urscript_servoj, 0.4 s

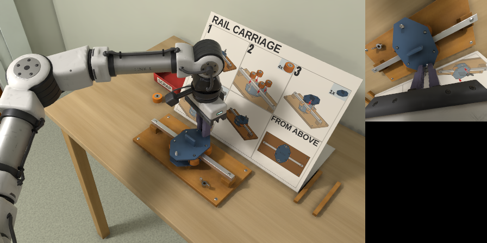R joints -50 105 90 87 -104 -91 -29, 800 50 67, 1 1 -100, 16 99 1, 12. Torso joints 505. Base. Camera 334 -392 748, 47 52 -71, 75 -66 0
servoj([-0.8658, 1.8240, 1.5664, 1.5238, -1.8137, -1.5844, -0.5005])
rq_move(227)
set_torso([0.505])
set_base([0.000, 0.000, 0.0000])

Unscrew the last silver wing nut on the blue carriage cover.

servoj([-0.8653, 1.8215, 1.5645, 1.5205, -1.8199, -1.5874, -0.4980])
rq_move(167)
set_base([0.000, 0.000, 0.0002])
